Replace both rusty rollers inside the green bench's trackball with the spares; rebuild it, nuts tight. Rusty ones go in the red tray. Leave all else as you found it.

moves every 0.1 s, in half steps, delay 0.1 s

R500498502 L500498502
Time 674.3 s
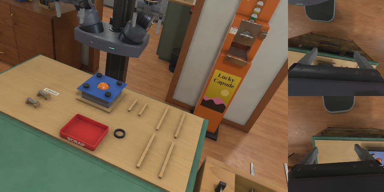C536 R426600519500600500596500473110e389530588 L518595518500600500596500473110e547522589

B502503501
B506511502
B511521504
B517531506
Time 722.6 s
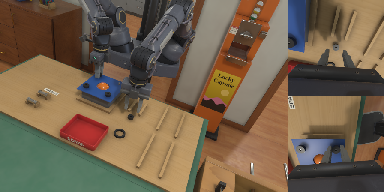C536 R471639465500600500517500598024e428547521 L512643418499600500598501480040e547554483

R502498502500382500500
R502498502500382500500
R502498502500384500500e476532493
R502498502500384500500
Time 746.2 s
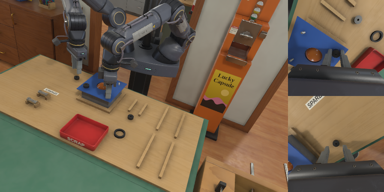C536 R444643475500600500438500578040e413551539 L486639431500600500524500403024e538557485

L502500502500384500500
L502500502500384500500
L502500502500384500500
L502500502500384500500
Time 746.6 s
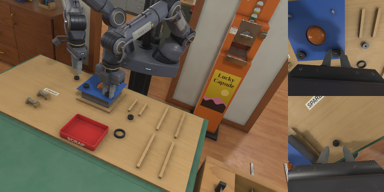C536 R444643475500600500438500578040e413551539 L486639431500600500591500459024e534556488

L502500502500382500500
L502500502500384500500
L502500500500382498500
L502500500500386498500
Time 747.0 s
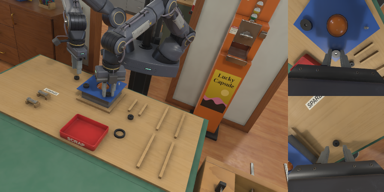C536 R444643475500600500438500578040e413551539 L486639431500600500589500545023e530556491

L502500500498384500500
L502500500498382500500
L502500500500382500500
L502500502500382500500
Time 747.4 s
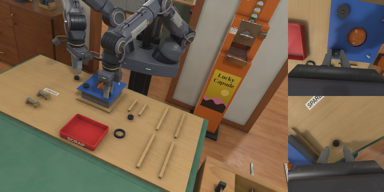C536 R444643475500600500438500578040e413551539 L486639431500600500521500598023e526557494

L502500502498382500500
L502500502500382500500e473514517
L502500502500392500510
L502500502500430498500
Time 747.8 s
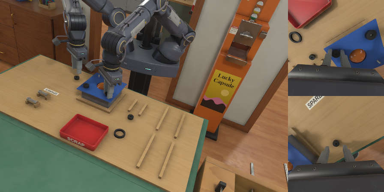C536 R444643475500600500438500578040e413551539 L486639431500600500438500578023e521558498

hold
hold
L504496500498508500500
L504496502500550502500
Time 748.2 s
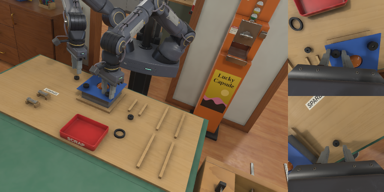C536 R444643475500600500438500578040e413551539 L486639431500600500424500565033e519559499

L502498502500594502500
L502498500500612500500
L504498502500616500500
L504498502500618500500
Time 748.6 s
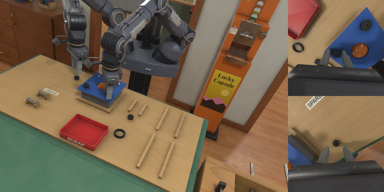C536 R444643475500600500438500578040e413551539 L486639431500600500483500598033e522558497

L504498502500618500500
L502498500500616502500
L502498500500618502500
L502498502500616500500
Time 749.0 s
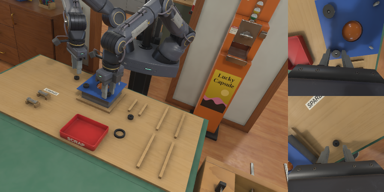C536 R444643475500600500438500578040e413551539 L486639431500600500566500575033e527556494

L502498502500620500500
L502498502500618500500
L502498502500614500500
L502498502500618500500
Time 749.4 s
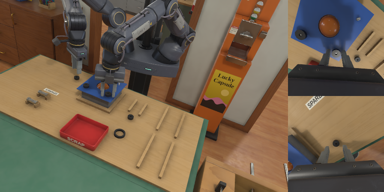C536 R444643475500600500438500578040e413551539 L486639431500600500600500495033e531556490

L504500502500616500500
L502498502500618500500
L502498502500618500500
L502498502500618500500
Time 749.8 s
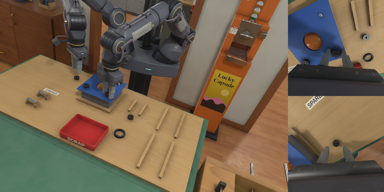C536 R444643475500600500438500578040e413551539 L486639431500600500559500420033e536557487

L504498502500618500500
L502498502500616502500
L502498502500618502500
L502498502500616500500
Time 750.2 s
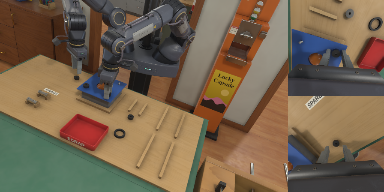C536 R444643475500600500438500578040e413551539 L486639431500600500474500404033e540558484

L504498502500616500500
L504500502500616500500
L502500500500618500500
L502498502500616500500
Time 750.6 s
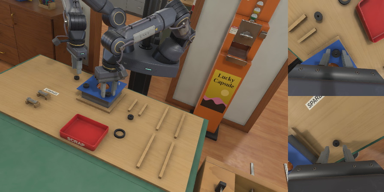C536 R444643475500600500438500578040e413551539 L486639431500600500409500459033e543559481

L502498502500618500500
L502498502500618502500
L502500500500608502467
L502498502500570500500
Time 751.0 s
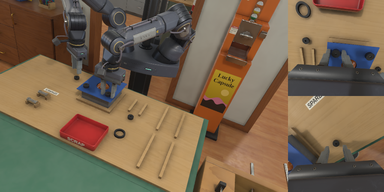C536 R444643475500600500438500578040e413551539 L486639431500600500411500545033e546562478

hold
L502498502500504500500
hold
hold
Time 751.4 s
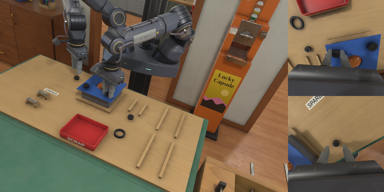C536 R444643475500600500438500578040e413551539 L486639431500600500422500562024e547563477

L502498502500450500500
L502500502500400500500
L502500502498382500500
L502500502498382500500
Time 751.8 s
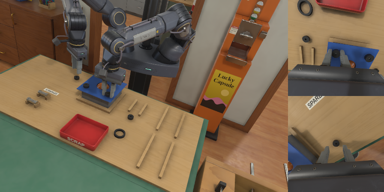C536 R444643475500600500438500578040e413551539 L486639431500600500402500519024e546562478

L502500502500382500500
L502500502500384500500
L502500502500384500500
L502500502500384500500
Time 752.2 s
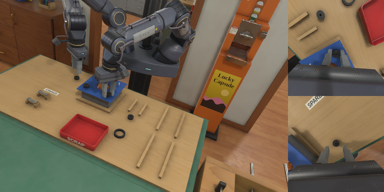C536 R444643475500600500438500578040e413551539 L486639431500600500424500435024e543559481

L500500502500384500500
L500500502500382500500
R502498502 L502500502500384500500
L502500502500382500500
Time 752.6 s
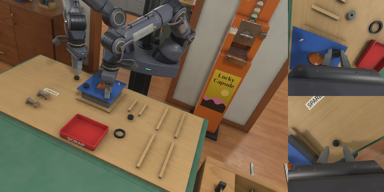C536 R444643475500600500438500578040e413551539 L486639431500600500502500400024e540558484

L502500502500382500500e477496517
L502500502500384500500
L502500502500382500500
L502500502500382500500
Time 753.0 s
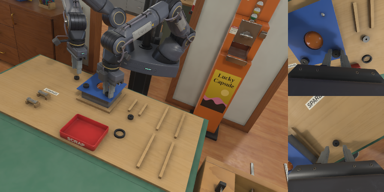C536 R444643475500600500438500578040e413551539 L486639431500600500579500439024e535556488

L502500500500382500500
L502500500500382500500
L502500500500382500500
L502500500500382500500
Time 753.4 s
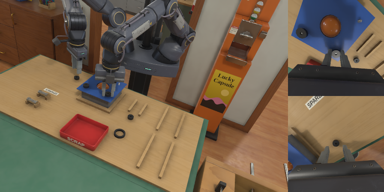C536 R444643476500600500438500578040e413551539 L486639431500600500597500524024e531556491

L504500500500382500500
L504500502500382498500
L504500502500382498500
L504500502500384500500
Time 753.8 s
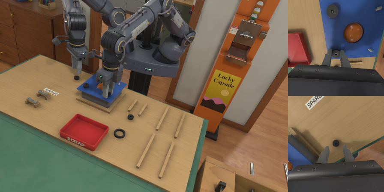C536 R444643475500600500438500578040e413551539 L486639431500600500542500591024e527556494

L504500502500382500500
L504500502500382500500
L504500502500380498500
L504500502500392498510
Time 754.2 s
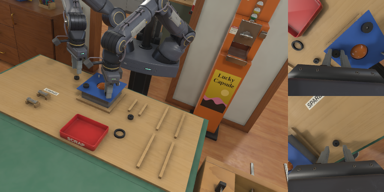C536 R444643475500600500438500578040e413551539 L486639431500600500456500590024e523557497

L504500502500432500500
L504500502500474500500
hold
hold
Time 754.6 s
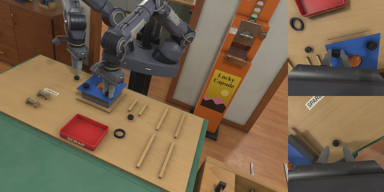C536 R444643475500600500438500578040e413551539 L486639431500600500423500564032e520558498

hold
L502498502500510500500
L502498502500550500500e502502496
L502496502500594500500
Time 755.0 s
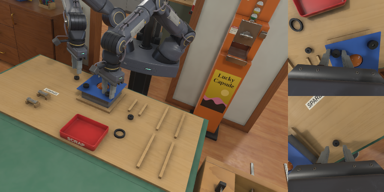C536 R444643475500600500438500578040e413551539 L486639431500600500429500570034e520558498

L502498502500612500500
L502498500500616502500
L502498502500618502500
L502498502500620500500
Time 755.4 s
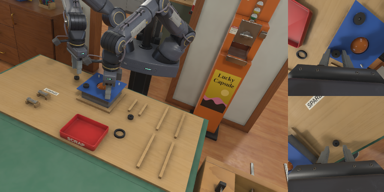C536 R444643475500600500438500578040e413551539 L486639431500600500506500600034e524557496

L502498502500616500500
L502498500500618500500
L502498502500618500500
L504498502500616500500
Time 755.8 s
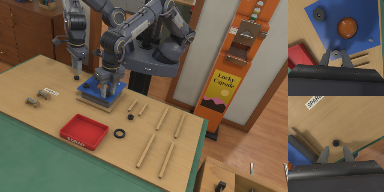C536 R444643475500600500438500578040e413551539 L486639431500600500581500558034e528556493

L504498502500616502500
L502498502500616500500
L502498502500620500500
L502498502500618500500
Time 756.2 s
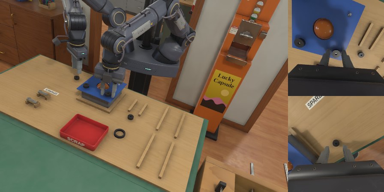C536 R444643475500600500438500578040e413551539 L486639431500600500596500473034e533556490

L504498502500618500500
L504498502500618500500
L502498502500618500500
L502500502500618500500
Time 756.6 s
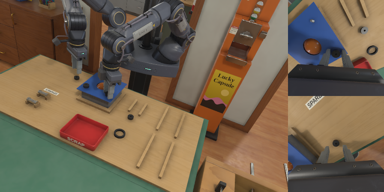C536 R444643475500600500438500578040e413551539 L486638431500600500540500408034e537556486

L502500502500618500500
L502498502500616500500
L502498500500618500500
L502498500500616500500
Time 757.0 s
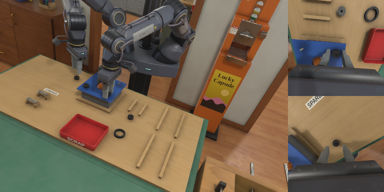C536 R444643475500600500438500578040e413551539 L486638431500600500453500412034e541558483

L502498502500618500500
L502498502500616500500
L504500502500618500500
L502498502500618502500
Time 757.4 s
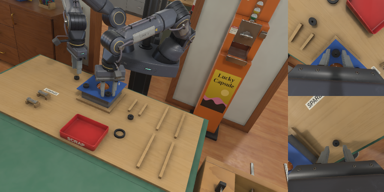C536 R444643475500600500438500578040e413551539 L486638431501600500402501482034e544560480

L502498502500616502500
L502498502500608500466
L502500502500566500500
L504500502500522500500
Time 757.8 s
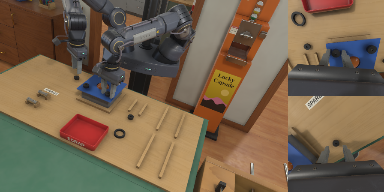C536 R444643475500600500438500578040e413551539 L486638431500600500419500559034e547562477

hold
hold
hold
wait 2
L502498500500450500500
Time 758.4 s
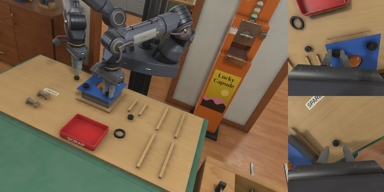C536 R444643475500600500438500578040e413551539 L486639431500600500422500563024e547563477

L502500500500400500500
L502500500500384500500
L502500500498386500500
L502500500498384500500
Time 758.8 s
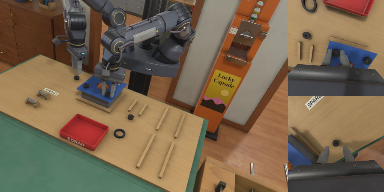C536 R444643476500600500438500578040e413551539 L486639431500600501400500508024e545561479

L502500500500380500500
L502500500500384500500
L504500502500382500500e477490517
L504500502500384500500
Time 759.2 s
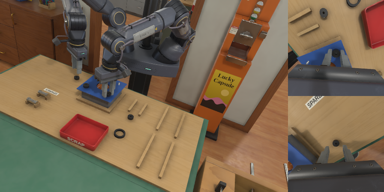C536 R444643476500600500438500578040e413551539 L486639431500600500431500427024e542559481

L504500502500384498500
L504500502500382498500
L504500502500380500500
L504500502500382500500
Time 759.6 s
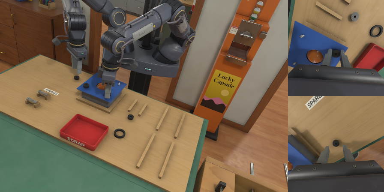C536 R444643475500600500438500578040e413551539 L486638431500600500513500401024e538557485

L504500502500382498500
L502500502500380500500
L502500502500382500500
L502500502500382500500
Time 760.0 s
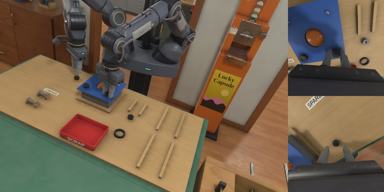C536 R444643475500600500438500578040e413551539 L486638431500600500585500448024e534556488

L502500502500384500500
L502500502500384500500
L502500502500382500500
L502500502500380500500
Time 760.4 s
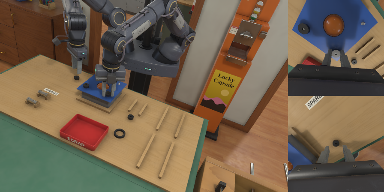C536 R444643475500600500438500578040e413551539 L486638431500600500594500533024e530556492

L502500502500382500500
L502500502500382500500
L502500502500384500500
L502500502500382500500
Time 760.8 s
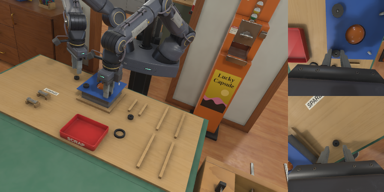C536 R444643475500600500438500578040e413551539 L486638431500600500532500595024e526556495

L502500502500384500500
L502500502500382500500
L502500502500390500510
L502500502500434500500
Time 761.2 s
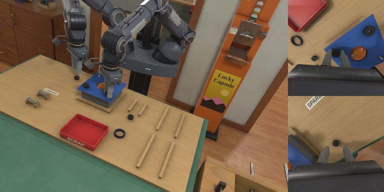C536 R444643475500600500438500578040e413551539 L486638431500600500446501584024e521558498

L502500502500478502500
L502498500
L502496502500508500500
L502498502500550500500
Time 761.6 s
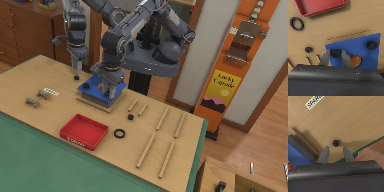C536 R444643475500600500438500578040e413551539 L486639431500600500423500564034e520558499

L502498502500596500500
L504498500500616500500
L502498502500618500500
L502498502500618500500e513500487
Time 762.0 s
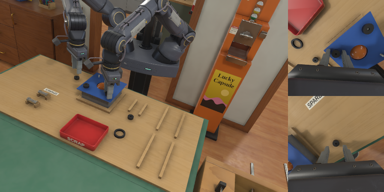C536 R444643475500600500438500578040e413551539 L486638431500600500472500596034e523557496

L502498502500616500500
L502498502500616500500
L504498500500616500500
L504498500500618500500
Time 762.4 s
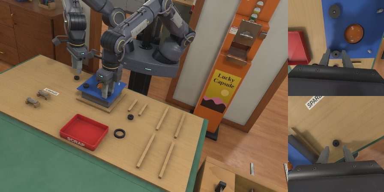C536 R444643475500600500438500578040e413551539 L486638431500600500557500582034e527556494

L502498502500616500500
L502498502502618500500
L502500502502618500500
L502498502500616502500
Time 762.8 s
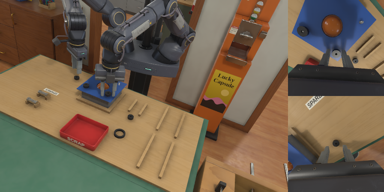C536 R444643475500600500438500578040e413551539 L486638431500600500600500506034e531556490

L502498502500618502500
L502498502500618500500
L504498502500620500500
L502498502500618500500
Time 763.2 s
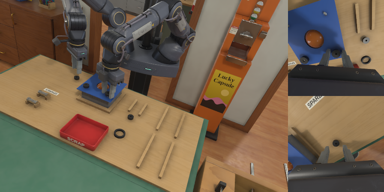C536 R444643475500600500438500578040e413551539 L486638431500600500567500426034e536556487

L504498502500618500500
L502498502500614500500
L502498500500614500500
L502500502500616502500
